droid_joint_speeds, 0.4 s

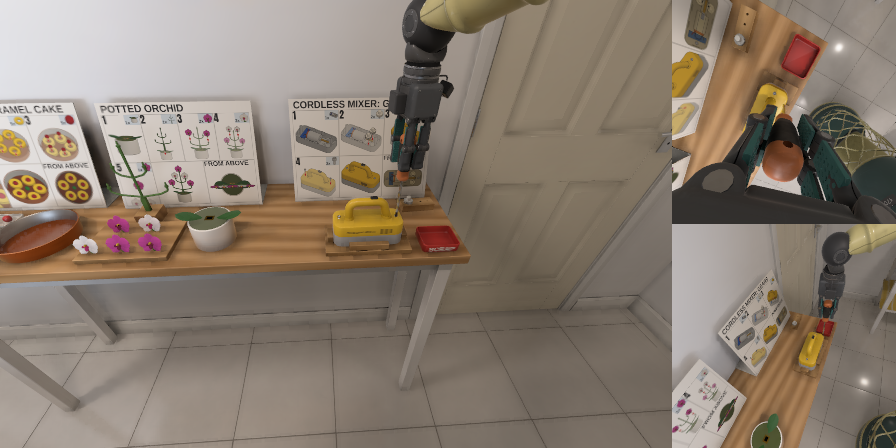R joints 152 11 33 95 -25 -67 103, 718 -46 254, 0 1 -100, -92 -38 0, 30. Torso joints 502. Camera 136 13 514, 78 12 -61, 16 -99 0

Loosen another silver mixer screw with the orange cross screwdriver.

[0.08, -0.36, -0.43, -0.13, 0.52, 0.11, 1.43, 0.81, 0.000]
